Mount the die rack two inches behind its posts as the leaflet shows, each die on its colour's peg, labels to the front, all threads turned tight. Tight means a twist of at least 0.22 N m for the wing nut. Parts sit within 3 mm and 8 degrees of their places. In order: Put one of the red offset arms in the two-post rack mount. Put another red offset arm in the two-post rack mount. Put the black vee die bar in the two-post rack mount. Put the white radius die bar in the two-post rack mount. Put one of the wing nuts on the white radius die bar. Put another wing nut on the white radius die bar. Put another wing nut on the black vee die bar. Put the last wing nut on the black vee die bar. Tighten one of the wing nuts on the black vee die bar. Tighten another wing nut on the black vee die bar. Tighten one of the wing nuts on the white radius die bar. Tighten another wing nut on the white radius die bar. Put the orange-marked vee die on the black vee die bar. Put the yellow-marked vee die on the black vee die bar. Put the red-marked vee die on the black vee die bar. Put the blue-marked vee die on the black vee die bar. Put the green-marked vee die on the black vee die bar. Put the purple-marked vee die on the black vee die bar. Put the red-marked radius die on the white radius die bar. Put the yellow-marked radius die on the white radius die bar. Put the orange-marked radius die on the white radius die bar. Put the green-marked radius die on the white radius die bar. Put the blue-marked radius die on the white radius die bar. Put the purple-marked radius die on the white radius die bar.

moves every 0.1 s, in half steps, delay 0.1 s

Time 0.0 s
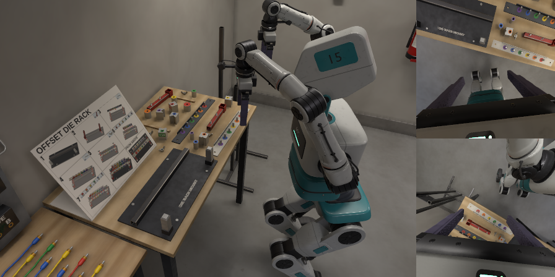C540 R562676592500600500499500400128e627645607 L530687511500600500501500600128e571637452

hold
R500496500 L500496500
R500484500e500484500 L500484500e500484500
R500470500e500468500 L500470500e500466500
R500458500e500458500 L500458500e500458500
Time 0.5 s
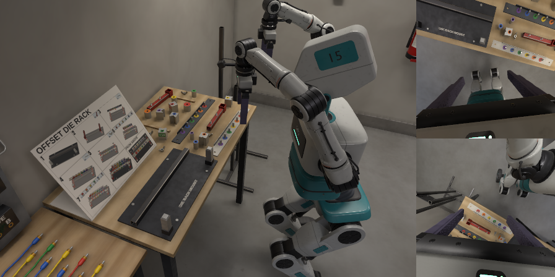C540 R562672592500600500499500400128e627641607 L530683511500600500501500600128e571634452

R500450500e496456497 L500448500e499460504
R500450500e497456495 L500450500e499460504
R500458500e500460498 L500460500e500460500
R500464500e500462502 L500464500e500460498
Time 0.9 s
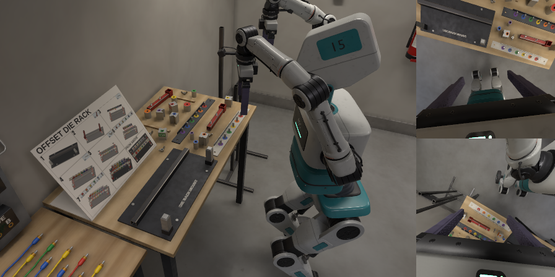C540 R562663592500600500499500400128e627633606 L530674511500600500501500600128e571627452

R500462500e500462502 L500460500e500460500
R500460500e500460500 L500460500e500460500
R500462500e500460500 L500462500e500460500
R500462500e502460500 L500462500e500460500
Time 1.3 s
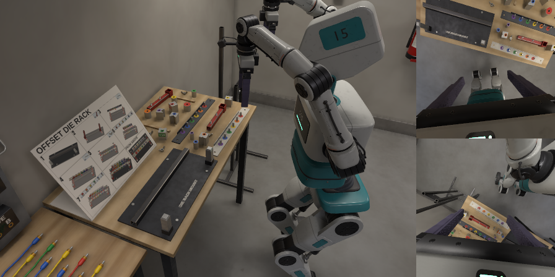C540 R562654592500600500499500400128e627625606 L530665511500600500501500600128e571618452

R500468500e504464503 L500468500e499460496
R500482500e503476505 L500482500e499470496
hold
hold
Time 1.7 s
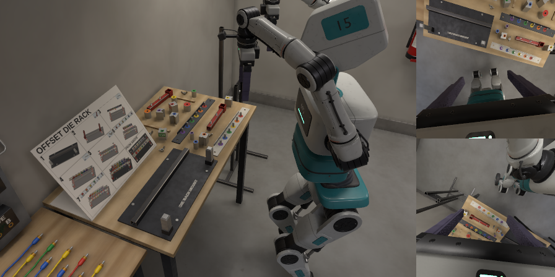C540 R562649592500600500499500400128e627617607 L530659511500600500501500600128e571610451

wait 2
L500500500
hold
R498502502
R493504505500498502500
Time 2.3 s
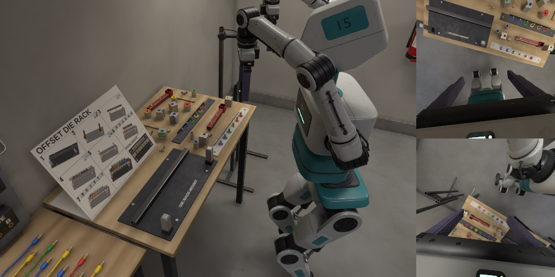C540 R562649592500600500499500400128e627617607 L530660511500600500501500600128e571610451

R489508508501494504500e504502503
R484512512501492506500e506502501
R479514517501490508500e506504503
R476516521502488511500e505508507
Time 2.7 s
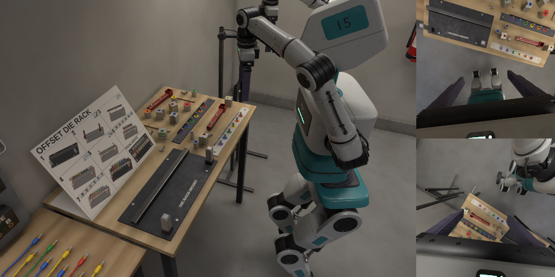C540 R559651595496600500504500400128e628618608 L530660511500600500501500600128e571610451

R472520524502486511500e507508507
R467522529504484513500e507508507
R462524533506480515500e509510509
R462528536508478515500e509512509
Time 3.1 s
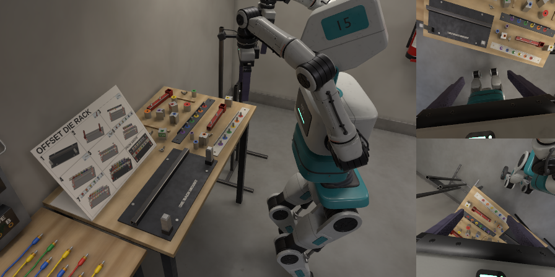C540 R554655600489599501514503401128e629619609 L530659511500600500501500600128e571610451

R459530540510474516500e509514509
R457532544514472516500e510514512
R454534547516470517500e510514514
R454536549518466517500e512518514
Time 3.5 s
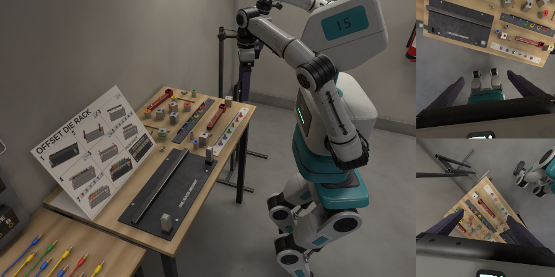C540 R543663610475597506535514407128e631623612 L530659511500600500501500600128e571610451

R453538551520462517500e512520514
R452538549523458518500e514520514
R452540547527456519500e514522514
R450540545531454519500e514524514
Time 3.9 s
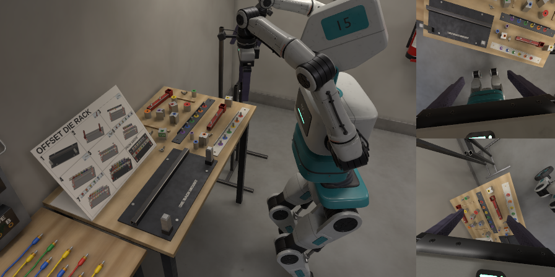C540 R534671619462592510555531423128e632626615 L530659511500600500501500600128e571610451

R451542541534450517500e512524514
R452542533538446516500e510524516
R452542525542444517500e512526516
R453540513544442519500e510526516
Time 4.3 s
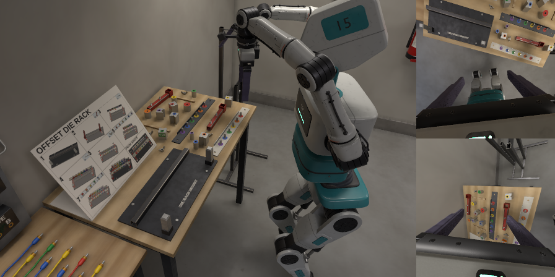C540 R523680628445583514573555460128e634632619 L530659511500600500501500600128e571610451

R455540501546440519500e510528516
R457538487548438520500e508528515
R458534471551436522500e506530515
R461530455555434525500e506532515
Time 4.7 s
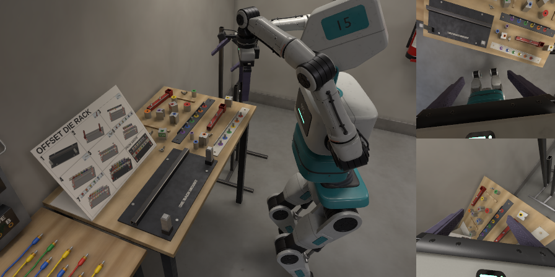C540 R512689629428568511569570517128e636638622 L530659511500600500501500600128e571610451

R465524440556432529500e503534517
R468510422557432537500e503538519
R470492406555436549500e499544520
R474472397549440558500
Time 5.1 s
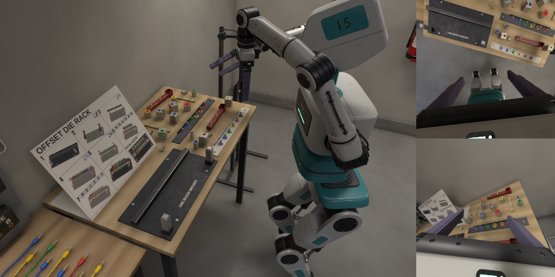C540 R503694613410543491521559578128e637649627 L530659511500600500501500600128e571610451

R483450392539444561500e488556524
R492436397527450561500
R501436407516456555500e474550522
R510442414507458546500e470554522
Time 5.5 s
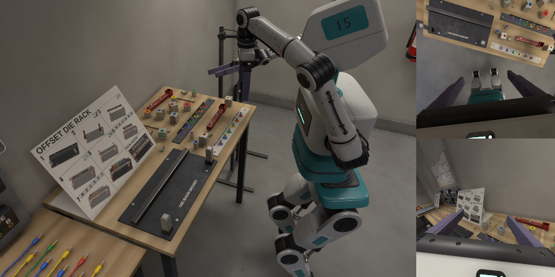C540 R501682590408506460464531588128e633661633 L530659511500600500501500600128e571610451

R517454420504458537500e465548519
R522470423506458527500e461540514
R528486425507456519500e459540514
R534502426510454514500e456534511
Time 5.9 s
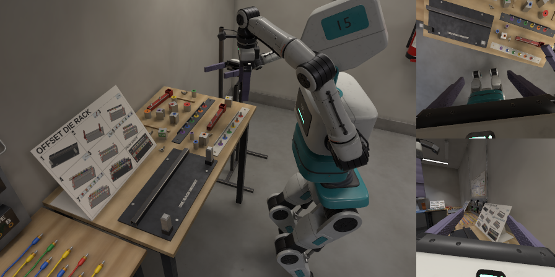C540 R504674574424487436435516574128e627668635 L530660511500600500501500600128e571610451

R536520429517454509500e452524511
R537540435522456501500e450524508
R537552445527458498500e450518506
R535566455531460495500e449512502
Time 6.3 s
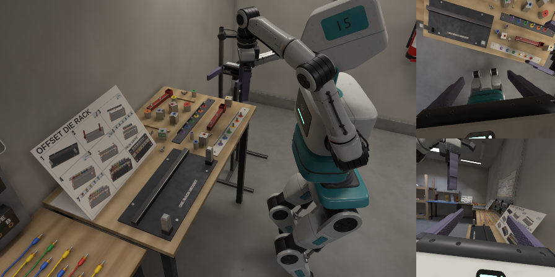C540 R513679557456494411410502544128e614676638 L529659511500600500501500600128e571610452

R532576467536464492500
R527584482540468488500
R521588497545474485500e452502496
R515588510547480483500e454494495 Le498494498
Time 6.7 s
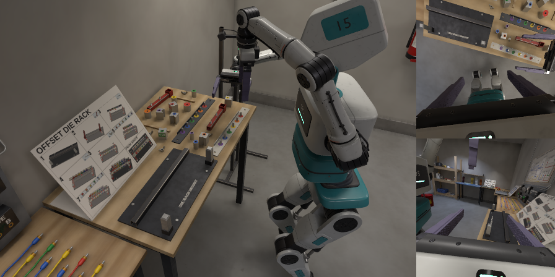C540 R520697551482523404402501519128e603677637 L530660511500600500501500600128e571610451

R508586524549484485500e456490495 Le498500500
R500580538551488486500e459490491
R496574550551494484500e461486492 Le500502500
R491566559551498486500e463482490
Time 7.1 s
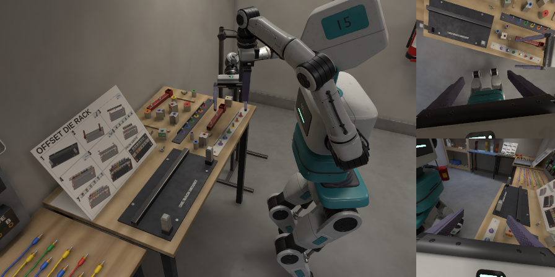C540 R521715557497558419401508509128e594675636 L530659511500600500501500600128e571610451

R485554567551502488500
R483544570548506489500
R480534572546508491500
R480524574544508493500e473478490
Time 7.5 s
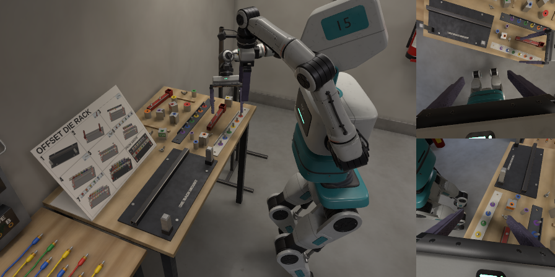C540 R518727572502584446402512516128e587672634 L530659511500600500501500600128e571610451

R480516572541510494500e477476490
R479506570539512498500e481480491
R481500566535512497500e483482491
R483496558531512499500
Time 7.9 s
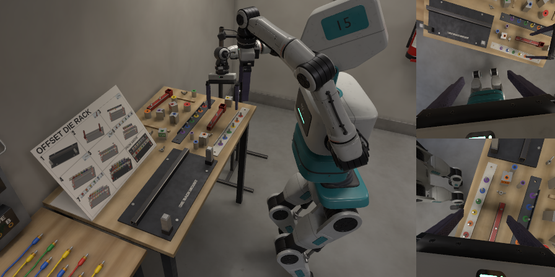C540 R514730587502595470404510526128e583668633 L530659511500600500501500600128e571610451

R484494552526512500500
R487492546524510500500
R490490539520508501500
R491492529516508501500
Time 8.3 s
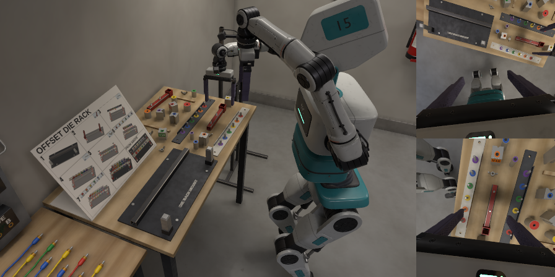C540 R510728599501600491407504536128e580665631 L530659511500600500501500600128e571610451

R495494521512506500500
R496496514
R499498506502502500500
hold
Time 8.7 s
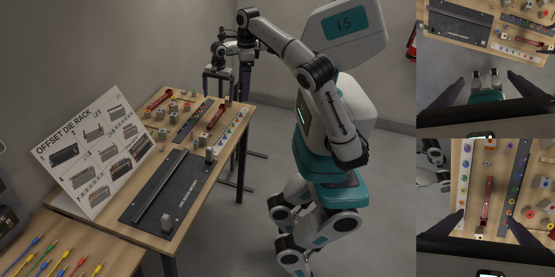C540 R509727604500600499408501540128e579664630 L530659511500600500501500600128e571610451

hold
R500512500500500500460 L502506488
R500526500500500500460 L502514474
R500544500500500500460 L504526450500498500500
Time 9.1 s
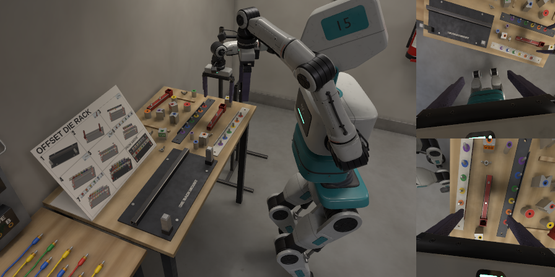C540 R509728604500600500409500541128e579664630 L530660510500600500501500600128e571610450

R500556500500500500460e502508502 L505538428
R500548498500500500460 L506546410500496500500e500500399
R500530498500498500460 L508552398e488520383
R500516500500498500475 L509556394500496500500
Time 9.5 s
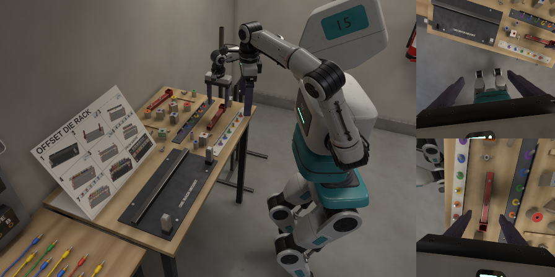C540 R509739604500600500409501541060e579667631 L531670493500600500499500600128e571610426

L511556394e503534391
L511556394498496498500e503542393
L509556394498496498500e512544401
L509556394e513558403
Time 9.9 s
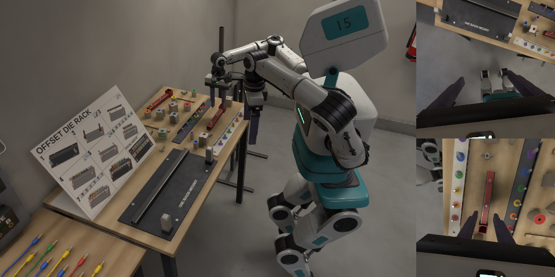C540 R509740604500600500408501540046e579667631 L533681472500600501496499600128e572616407

L509556394498496500500e519568406
L509556394e530566414
L509554394498496500500e531574418
L509556394498496500500e535586422
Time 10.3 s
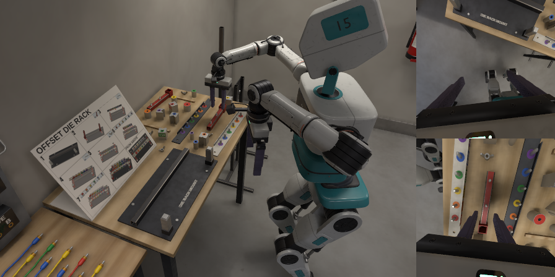C540 R509740604500600499408501540046e579667631 L535695445500600501493499600128e579635381

L508556396498496500500
L507550406
L507542420498498500500
R500500500 L505528442
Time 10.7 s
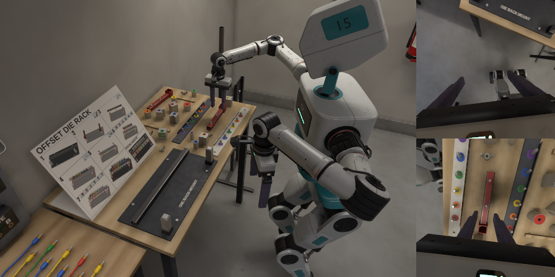C540 R509740604500600500408501540046e579667631 L537707424499600501491499600128e589654368

L502516464
L501508484
L501502496498498500500
hold
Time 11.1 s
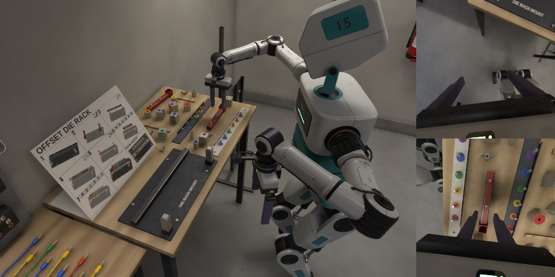C540 R509740604500600500408501540046e579667631 L538710417500600501490499600128e592658366

hold
hold
hold
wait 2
R500514500
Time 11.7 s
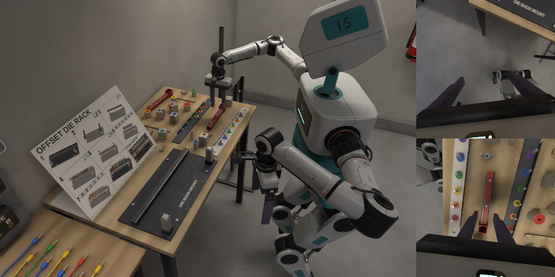C540 R509740604500600500408501540046e579667631 L538710417500600500490500599128e592658366

R500530500
R502548502
R502556500
R500548500
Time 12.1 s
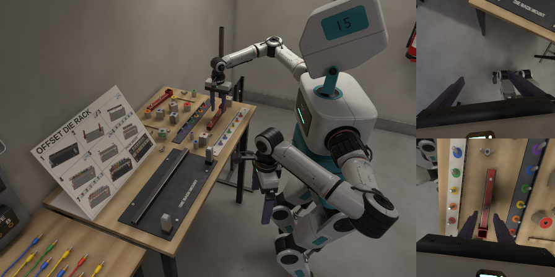C540 R509750604501600500408501540046e578669631 L538710417500600500490500599128e592658366

R500532500
R500514500
R500504500
hold
